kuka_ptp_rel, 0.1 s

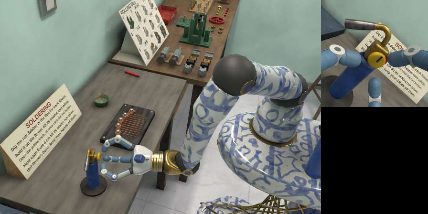R joints -57 57 -11 122 35 -82 87, 545 317 134, 96 26 -1, 26 -95 18, 38, tips 0 -27 132, 23 14 132, -23 14 133. Torso joints 541. Base. Camera 239 884 821, 19 -77 -61, -96 -29 6

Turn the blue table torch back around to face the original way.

PTP_REL {A1 -0.65, A2 -0.38, A3 0.68, A4 2.11, A5 0.93, A6 -1.66, A7 0.50}
GRIP(38.2)
